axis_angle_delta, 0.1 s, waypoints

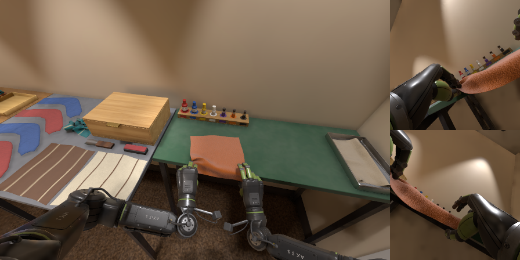R 494 -109 -4, 93 20 -30, 29 7 95, 58, tips 15 10 124, 24 83 125, 6 83 125, -10 40 66, -22 39 60. L 480 91 10, 87 13 -48, -47 -7 -88, 0, tips 16 -38 126, 24 -51 126, 7 -50 127, -10 -43 56, -22 -42 50. Base. Head 10 42. Camera 104 14 566, 73 13 -67, 18 -98 0

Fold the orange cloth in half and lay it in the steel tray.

right position: 0.2 0.0 0.2; rotation: -0.16 0.98 0.09 0.5; gripper: 5.8; thumb: 0.0 0.0 0.0; index: 0.0 -0.1 0.0; middle: 0.0 -0.1 0.0; little: 0.0 0.0 0.0
left rotation: -0.44 0.90 0.07 0.4; thumb: 0.0 -1.6 -0.5; index: -0.2 0.7 -0.3; middle: -0.1 0.8 -0.4; ring: 0.0 0.0 0.0; little: 0.0 0.0 0.0
base: -0.1 0.0 0.0
head: 0.1 0.0
